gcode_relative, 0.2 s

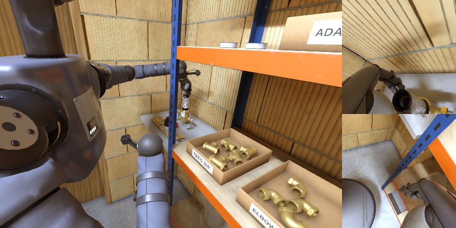R 259 1 902, -32 -21 -92, 55 75 -36, 96, tips 15 -12 123, 21 106 124, 4 106 125, -13 107 122, -28 104 102. L 531 591 1066, 0 0 -100, -54 -84 0, 37, tips 15 -19 124, 24 -71 125, 6 -72 125, -10 -42 56, -22 -42 50. Base. Camera 271 -409 1374, 14 91 -40, 99 -14 3

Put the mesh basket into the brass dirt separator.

T2 G91 G1 X-1.0 Y0.1 Z-1.6 A0.0 B0.0 C0.0 S22.3
